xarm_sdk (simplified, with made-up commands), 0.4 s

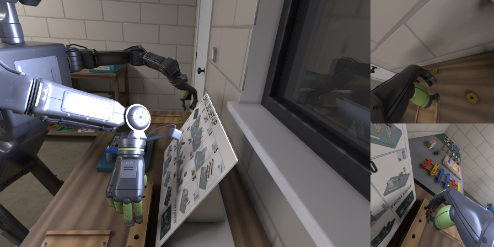R 567 -272 77, 0 0 -100, 27 -96 0, 13, tips 15 32 124, 24 60 125, 6 60 126, -10 40 59, -21 40 53. L 564 337 124, 0 0 -100, -71 -71 -1, 26, tips 15 -26 124, 24 -68 126, 7 -68 126, -10 -40 66, -21 -39 59. Base. Camera 730 -585 478, -17 89 -43, 98 21 6
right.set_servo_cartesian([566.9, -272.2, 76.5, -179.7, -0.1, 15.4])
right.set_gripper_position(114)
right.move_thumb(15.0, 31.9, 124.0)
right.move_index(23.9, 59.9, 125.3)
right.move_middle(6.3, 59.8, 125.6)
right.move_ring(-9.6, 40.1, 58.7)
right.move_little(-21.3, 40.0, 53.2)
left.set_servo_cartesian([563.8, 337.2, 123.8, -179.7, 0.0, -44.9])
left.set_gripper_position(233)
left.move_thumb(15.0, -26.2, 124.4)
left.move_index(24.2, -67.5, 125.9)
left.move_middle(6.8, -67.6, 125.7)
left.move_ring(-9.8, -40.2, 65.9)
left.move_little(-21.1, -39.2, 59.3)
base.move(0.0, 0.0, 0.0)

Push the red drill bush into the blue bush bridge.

right.set_servo_cartesian([524.0, -186.2, 104.7, -179.8, 0.0, 15.4])
right.set_gripper_position(0)
right.move_thumb(14.9, 38.8, 122.1)
right.move_index(22.9, 56.9, 124.3)
right.move_middle(5.8, 55.0, 123.5)
right.move_ring(-10.6, 41.9, 56.7)
right.move_little(-21.5, 41.6, 51.1)
left.set_servo_cartesian([563.9, 338.0, 123.5, -179.7, 0.0, -44.9])
left.set_gripper_position(235)
left.move_thumb(15.0, -26.3, 124.4)
left.move_index(24.2, -68.2, 125.9)
left.move_middle(6.8, -68.1, 125.7)
left.move_ring(-9.9, -40.2, 66.0)
left.move_little(-21.6, -39.2, 59.3)
base.move(-0.1, -0.1, 0.0)
